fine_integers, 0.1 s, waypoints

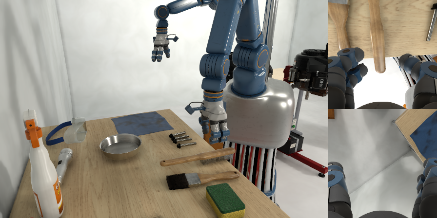R 486 87 274, 0 0 -100, 0 100 0, 115, tips 0 -72 116, 15 70 117, -15 70 117. L 88 556 106, 0 0 -100, 69 -72 0, 49, tips 0 36 115, 15 -36 117, -15 -36 117. Camera -77 1245 450, 41 -84 -35, -90 -43 -2
48637,8651,27430,2,-31411,-11,11460,0,-7162,11576,1525,7044,11744,-1526,7044,11744,8769,55608,10580,29164,11677,-54,4935,0,3639,11541,1519,-3555,11705,-1521,-3555,11705

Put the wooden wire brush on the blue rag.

48608,8735,27457,3,-31413,1,11460,0,-7162,11576,1525,7043,11744,-1526,7043,11744,7651,55631,5080,29221,11653,-42,5016,0,3679,11548,1519,-3626,11713,-1521,-3626,11713
